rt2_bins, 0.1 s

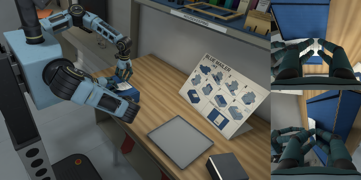R 394 -22 954, 87 -2 -50, -50 1 -87, 0, tips 19 -7 130, 19 5 131, -19 6 130, -19 -6 130. L 477 1 970, 0 0 -100, 100 -2 0, 8, tips 18 12 131, 19 -12 131, -19 -12 131, -19 12 131. Base. Camera -96 -807 1642, 51 61 -61, 79 -61 4

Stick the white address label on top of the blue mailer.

0 128 128 128 128 128 128 255 128 128 128 128 128 128 128 128 128 128 128 128 128 126 123 128 128 128 237 128 128 128 128 128 128 128 128 128 128 128 128 128 128 128
